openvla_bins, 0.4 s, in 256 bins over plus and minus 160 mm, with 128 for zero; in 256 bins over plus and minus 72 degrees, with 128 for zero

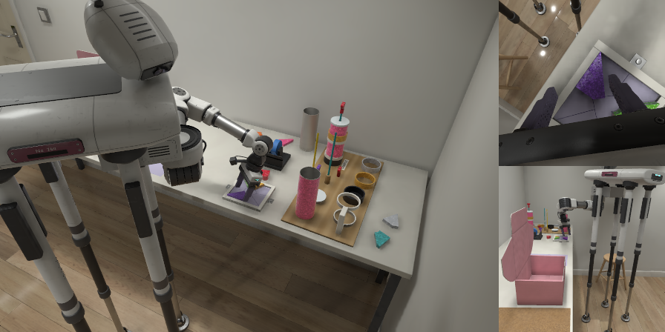R -29 102 1420, -35 79 50, -36 -61 71, 76. Base. Camera 1003, 0 -79 -61

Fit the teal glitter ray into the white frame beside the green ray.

158 141 93 148 92 92 177 128 128 128
